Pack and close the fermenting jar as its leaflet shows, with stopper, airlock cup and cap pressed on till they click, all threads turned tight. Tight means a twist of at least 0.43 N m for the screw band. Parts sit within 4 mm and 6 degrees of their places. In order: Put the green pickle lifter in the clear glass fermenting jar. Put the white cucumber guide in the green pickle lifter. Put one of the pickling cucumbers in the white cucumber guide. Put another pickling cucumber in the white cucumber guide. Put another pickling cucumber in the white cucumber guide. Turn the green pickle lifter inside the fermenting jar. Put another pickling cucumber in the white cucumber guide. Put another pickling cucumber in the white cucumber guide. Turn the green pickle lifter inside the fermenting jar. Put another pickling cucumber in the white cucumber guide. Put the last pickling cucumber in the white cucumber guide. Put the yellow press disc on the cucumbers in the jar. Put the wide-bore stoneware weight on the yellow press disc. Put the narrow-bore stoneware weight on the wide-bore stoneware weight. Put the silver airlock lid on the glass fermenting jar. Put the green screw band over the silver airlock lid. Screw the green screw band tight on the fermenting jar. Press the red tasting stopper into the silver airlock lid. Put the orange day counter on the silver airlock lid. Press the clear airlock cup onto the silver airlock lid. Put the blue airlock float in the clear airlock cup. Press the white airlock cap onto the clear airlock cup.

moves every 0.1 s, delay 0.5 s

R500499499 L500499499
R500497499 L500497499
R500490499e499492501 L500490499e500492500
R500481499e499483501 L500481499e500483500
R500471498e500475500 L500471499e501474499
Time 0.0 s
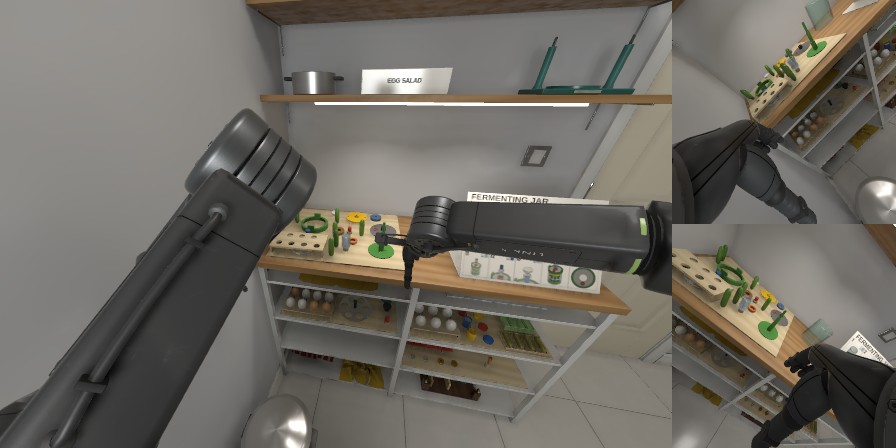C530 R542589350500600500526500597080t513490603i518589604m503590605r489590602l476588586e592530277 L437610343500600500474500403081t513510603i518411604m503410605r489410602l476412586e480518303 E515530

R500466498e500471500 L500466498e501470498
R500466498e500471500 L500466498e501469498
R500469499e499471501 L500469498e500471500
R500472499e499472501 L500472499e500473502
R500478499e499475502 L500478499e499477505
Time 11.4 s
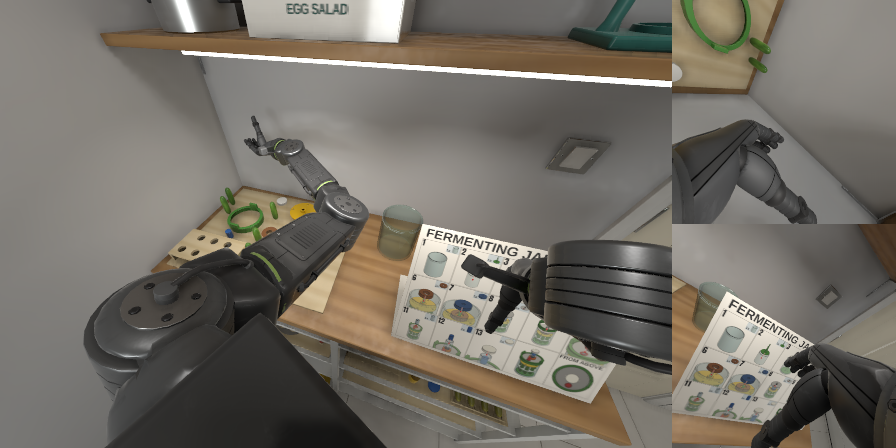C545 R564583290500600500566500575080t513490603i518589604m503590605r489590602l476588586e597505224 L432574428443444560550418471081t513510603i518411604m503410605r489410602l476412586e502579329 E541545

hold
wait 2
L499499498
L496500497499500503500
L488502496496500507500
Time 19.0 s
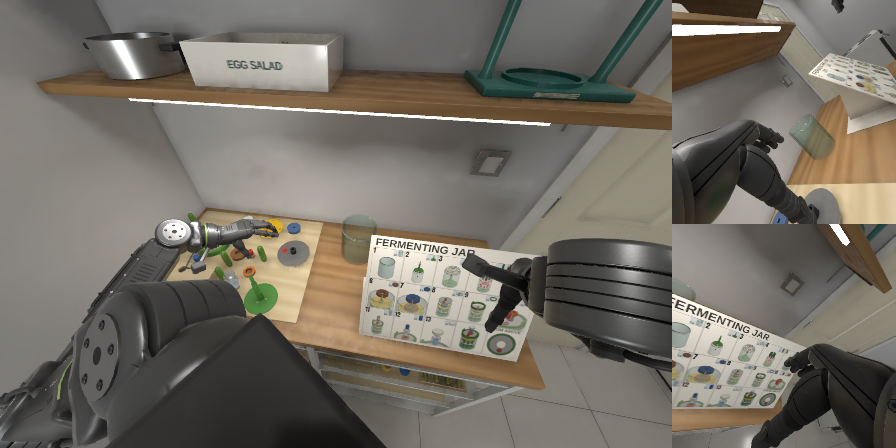C545 R564583291500600500566500575080t513490603i518589604m503590605r489590602l476588586e598506224 L446622351542588524424548456081t513510603i518411604m503410605r489410602l476412586e404600259 E541545

L477499491500496500500 B502496485
L481500493500496500500 B501497487
L485500494 B501498490
L489500495500498500500 B500499494
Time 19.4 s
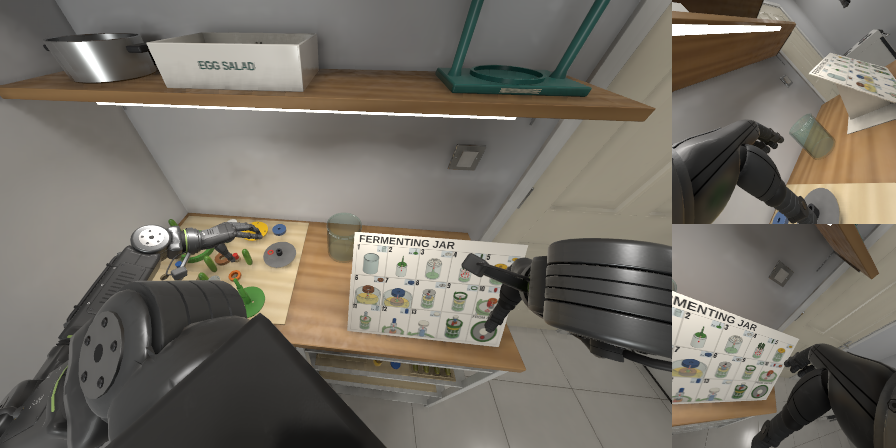C545 R564583291500600500566500575080t513490603i518589604m503590605r489590602l476588586e598506224 L435622348540588526427548452081t513510603i518411604m503410605r489410602l476412586e404599254 E541545

L492499496 B500499497
hold
hold
hold
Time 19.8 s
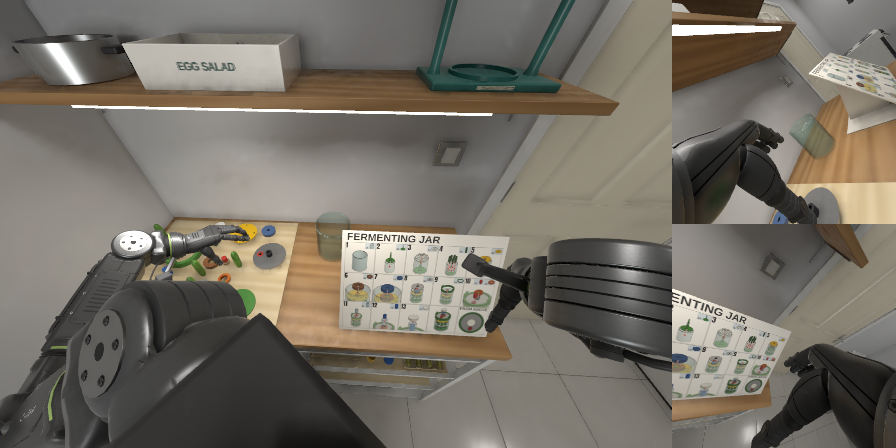C545 R564583291500600500566500575080t513490603i518589604m503590605r489590602l476588586e597506225 L428622346539588528429548448081t513510603i518411604m503410605r489410602l476412586e404599251 E541545

hold
E507501
E526505
E550510
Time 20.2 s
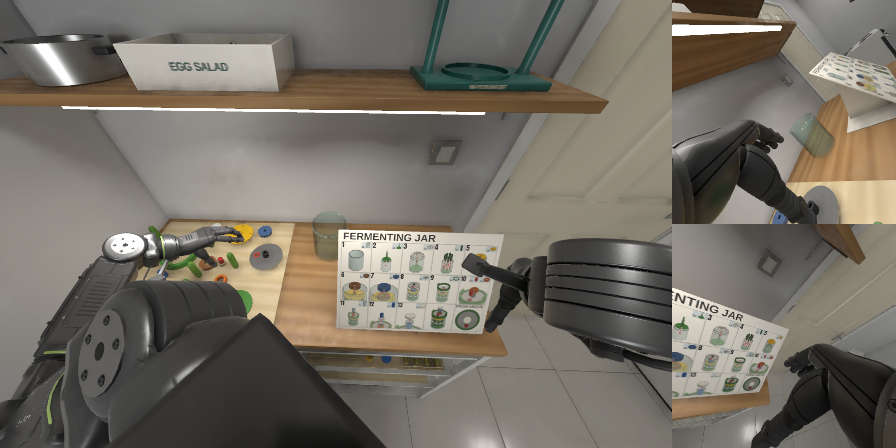C545 R564583291500600500566500575080t513490603i518589604m503590605r489590602l476588586e598506225 L426622345539588529430548448081t513510603i518411604m503410605r489410602l476412586e404599250 E541545

E565514
E557512
hold
hold
hold
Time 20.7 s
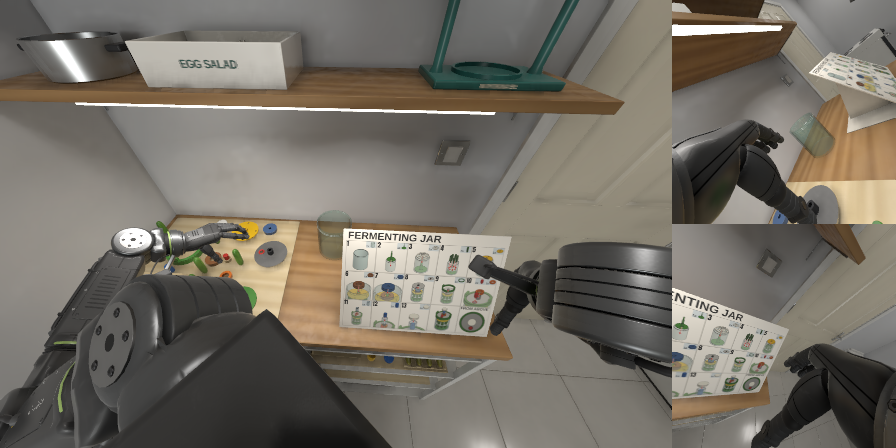C546 R569583286500600500571500570080t513490603i518589604m503590605r489590602l476588586e597506217 L435622351541588525426548453081t513510603i518411604m503410605r489410602l476412586e406598258 E546546

hold
hold
hold
hold
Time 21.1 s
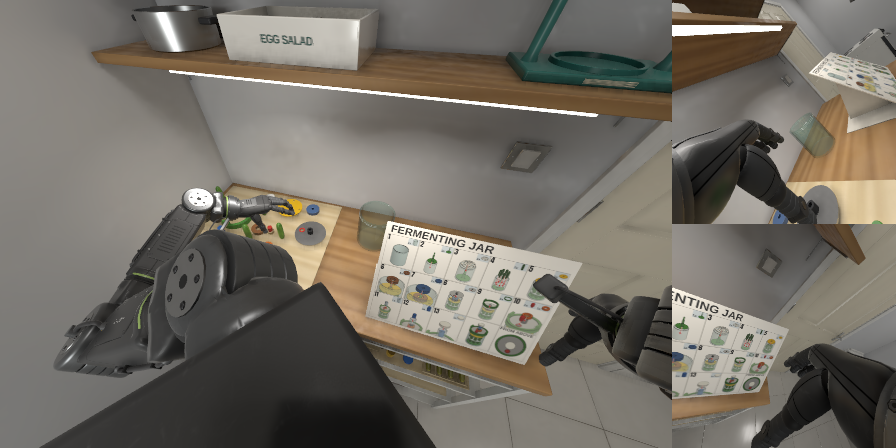C548 R578582272500600500584500555080t513490603i518589604m503590605r489590602l476588586e593505200 L460621362545588517418548468081t513510603i518411604m503410605r489410602l476412586e413597276 E557548

hold
Li501500500r500507501l500501501
Lm501500500r500532497l501517506
Li502500500m502500500r501553476l505544499
Lr502547458l506553476
Lr502526460l504537460
Lr500505476l502514467
Lr500501493l500500483
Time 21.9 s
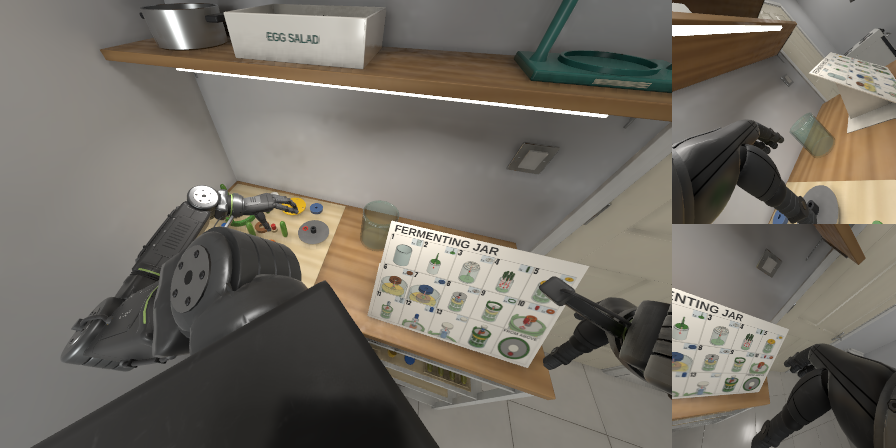C548 R578582272500600500584500554080t513490603i518589604m503590605r489590602l476588586e593505199 L461621362545588517418548469081t513510603i518411604m503410605r489420603l477416588e413597277 E557548

Lr500500498l500499496
L502497493500498501500t500495501i500508501m500506500r501500497l500500497e501501493
L505493484499495503500t500489501i500514501m500511500e503503482
L508493474497490506500t500489501i500514501m500512500e508508468
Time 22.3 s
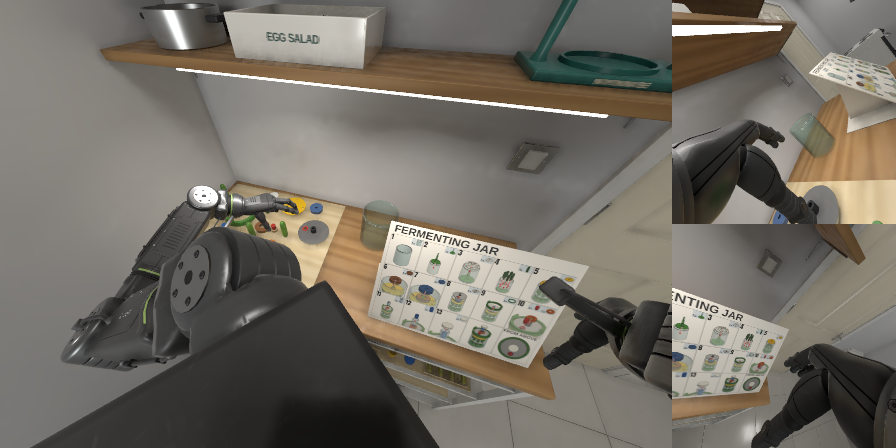C548 R578582272500600500584500554080t513490603i518589604m503590605r489590602l476588586e593505199 L461621362545588517418548469081t513511603i520411604m505410605r491467560l482468556e413597277 E557548

L512497466495485509500t500487500i500511500m500512500r500500499e513511458
L516510465494482510500t500488500i500511500m500512500e515510455
L518528470494479511500t500488500i500511500m500512500e517510458
L518541479493479510500t500495500i500501500m500502500
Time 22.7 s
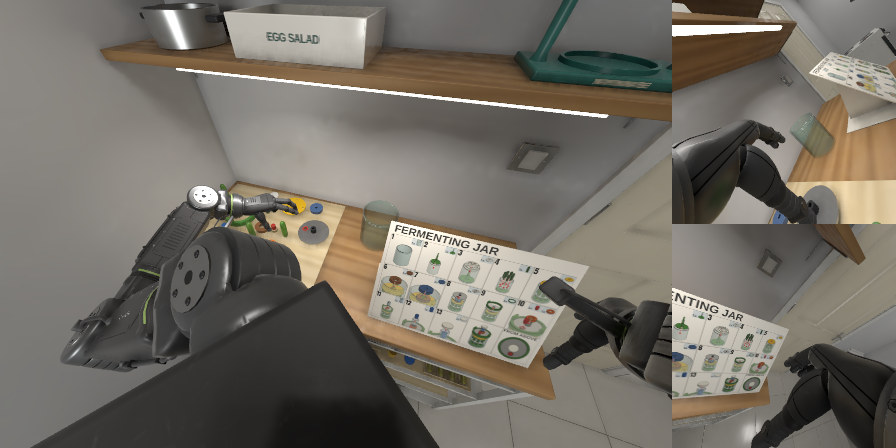C548 R578582272500600500584500554080t513490603i518589604m503590605r489590602l476588586e593505199 L461621361545588517418548468081t513508604i520415605m505413605r492466557l482467551e413598276 E557548

L516546488493479510500t501480497i499508499m500508498r500500498l500500499
L512531499492480510500t500497500i500502500m500504500r499500500l501500500
L506504511490481511500t500498500
L493481516489482512500t500492498i500506499m500505499r500499500
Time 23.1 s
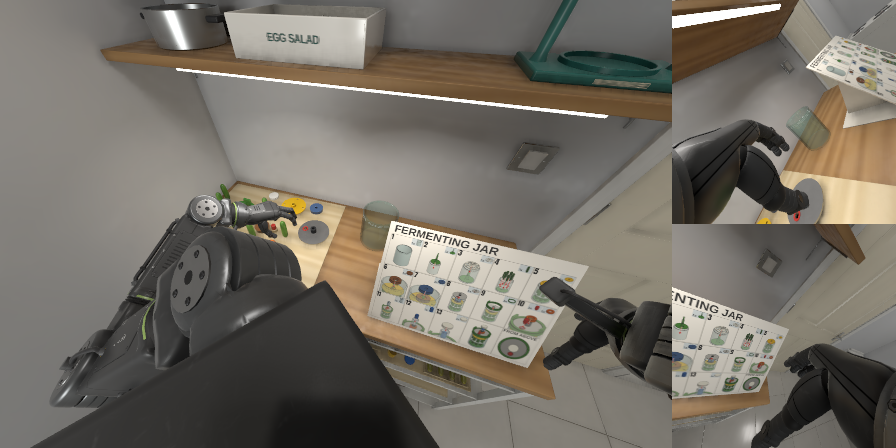C548 R578582272500600500584500554080t513490603i518589604m503590605r489590602l476588586e592505199 L465623351531593518421537451047t513491605i520433606m505430605r492466556l482467550e418601262 E557548

L478471513488482512500t500502500i501500500m500501500r501500500e486492528
L463479502488482511500i500499500e487487512
L454496489489484509500m500498501
L458513483492488507500
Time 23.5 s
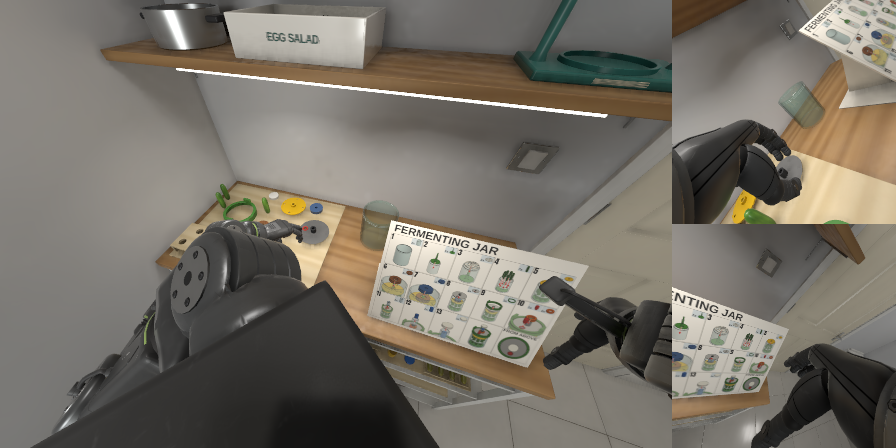C548 R578582272500600500584500554080t513490603i518589604m503590605r489590602l476588586e592505199 L469634350517597515430523432033t513482604i519437605m505436605r491466555l482467550e421604258 E557548

L470524484495492504500r499500500
L484524490
L493518495
hold
